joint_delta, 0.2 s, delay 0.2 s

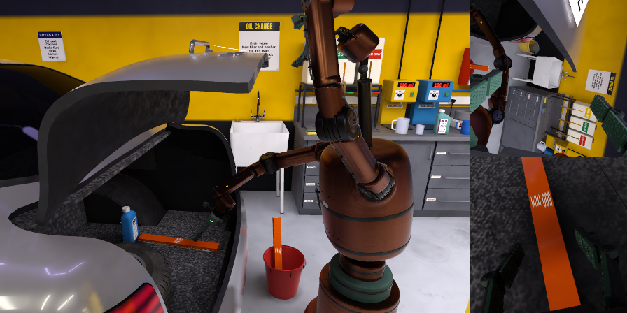R joints 75 36 -78 56 -135 49 67, 838 -188 607, 60 -12 -79, -19 -98 0, 88. L joints 137 62 -33 54 -59 103 -108, 403 123 1589, 29 -84 -45, -7 -49 87, 138. Torso joints 257. Camera 580 1313 1563, 3 -95 -31, -100 -3 0

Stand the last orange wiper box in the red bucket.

R481387537241562384339500
